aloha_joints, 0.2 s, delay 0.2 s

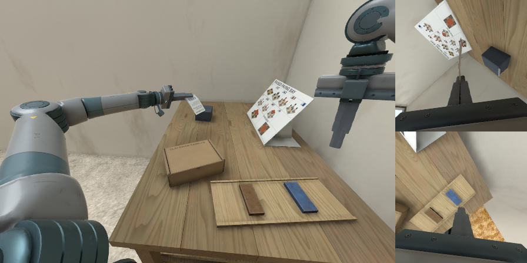R joints 125 17 -100 83 121 -104 78, 593 -73 248, -5 -16 -99, -23 -96 17, 0. L joints 121 77 -125 89 5 15 -33, 770 531 219, 91 -41 -9, 15 53 -84, 0. Torso joints 534. Base. Head 34 31. Camera 142 63 465, 71 47 -52, 55 -83 0
[2.116, 1.341, -2.187, 1.550, 0.081, 0.257, -0.573, 0.00, 2.173, 0.297, -1.751, 1.446, 2.109, -1.807, 1.354, 0.00, 0.534, 0.000, 0.000, 0.000, 0.588, 0.535]

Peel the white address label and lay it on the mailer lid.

[2.068, 1.547, -2.062, 1.791, -0.080, 0.423, -0.654, 0.00, 2.173, 0.297, -1.751, 1.446, 2.108, -1.807, 1.354, 0.01, 0.534, 0.000, 0.000, 0.000, 0.586, 0.535]
